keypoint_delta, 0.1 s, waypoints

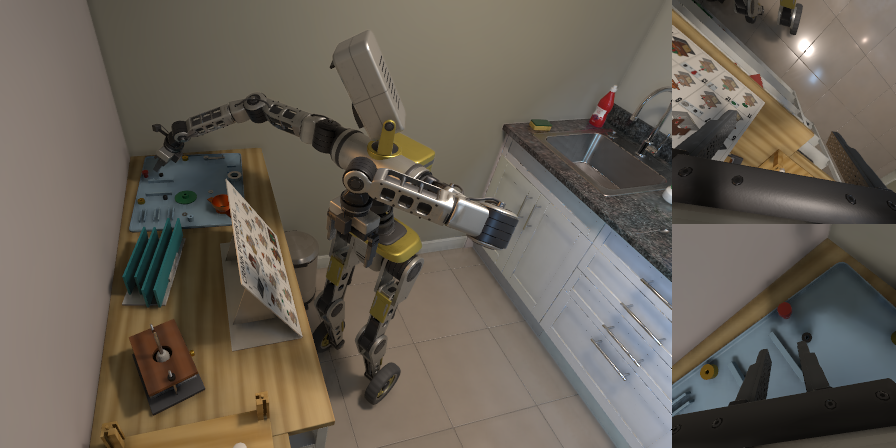R -601 964 1384, -55 82 13, 23 0 97, 33. L 90 702 723, 0 100 0, 71 0 -70, 110. Base. Camera 1047, 5 66 75, 100 -8 0

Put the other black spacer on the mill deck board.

R486539532487492518496491516 L500500501 B500500500
